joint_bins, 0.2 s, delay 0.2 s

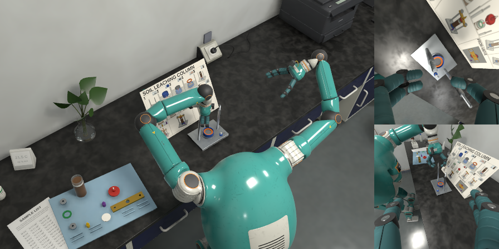R joints 46 85 25 83 137 -108 38, 417 -380 1145, 9 83 -55, 100 -8 4, 126, tips 0 -75 146, 12 74 147, -12 74 147. L joints 125 44 -71 102 -82 86 59, 465 -35 1001, 16 -15 -98, 86 -46 21, 48, tips 0 33 130, 12 -32 130, -12 -32 131. Torso joints 398. Base. Camera -676 599 2467, 59 -28 -76, -40 -92 2

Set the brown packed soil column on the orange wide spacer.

128 128 128 128 128 128 128 255 128 128 128 128 128 128 128 128 128 127 165 131 162 117 126 122 97 128 128 128 128 128 128 128 128 128 128 128 128 128
